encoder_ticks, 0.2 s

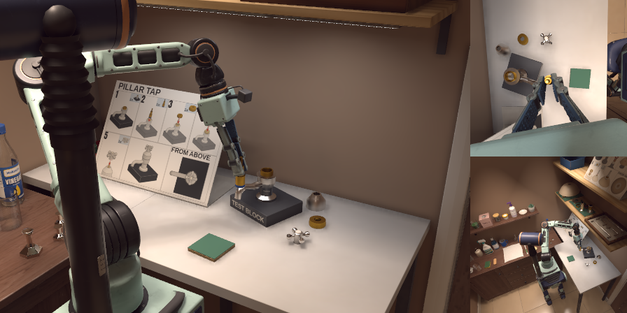R joints 19 52 -105 107 38 76 38, -18 -416 173, -32 -6 -95, -21 98 1, 16. Torso joints 238. Base. Camera -587 586 689, 46 -80 -39, -86 -50 0
2260,2643,849,3271,2482,2914,2475,16,238,0,0,2048

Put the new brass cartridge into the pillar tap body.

2330,2616,920,3189,2493,2883,2414,0,238,0,0,2048
